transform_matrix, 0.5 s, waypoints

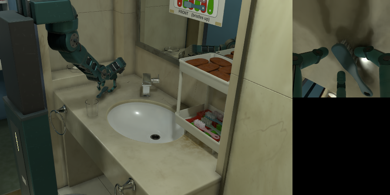R 497 376 30, -25 31 -92, -39 -90 -20, 58, tips 0 -37 153, 32 19 152, -32 19 152. Base. Camera -467 -1214 855, 58 69 -43, 78 -63 3
matrix: 0.887 -0.386 -0.253 0.497 -0.303 -0.900 0.313 0.376 -0.348 -0.201 -0.916 0.030; gripper: 0.058; thumb: 0.000 -0.037 0.153; index: 0.032 0.019 0.152; middle: -0.032 0.019 0.152
base: 0.000 0.000 0.000

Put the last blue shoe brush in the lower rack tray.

matrix: 0.885 -0.388 -0.258 0.497 -0.300 -0.899 0.320 0.376 -0.355 -0.206 -0.912 0.030; gripper: 0.025; thumb: 0.000 -0.021 0.149; index: 0.017 0.009 0.148; middle: -0.017 0.010 0.149
base: 0.000 0.000 0.001
